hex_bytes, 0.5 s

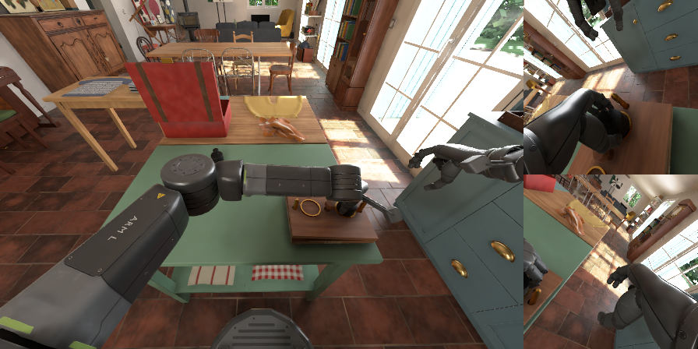R 442 345 338, -1 98 21, -1 -21 98, 57, tips 15 11 124, 24 82 125, 7 82 125, -10 40 66, -21 39 60. L 267 454 315, 7 99 7, -72 11 -68, 47, tips 15 -18 124, 21 -80 125, 3 -80 126, -12 -73 122, -28 -74 109. Base. Head 0 40. Camera 529, 0 71 70, 100 0 0

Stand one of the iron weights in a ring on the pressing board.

80080080080080080068A8008008008008008008008008008008008008008008007FD7FC80A7EE7FD7FFAAD8028428227F87C980C8097DA80E800800800800800800800800800800800
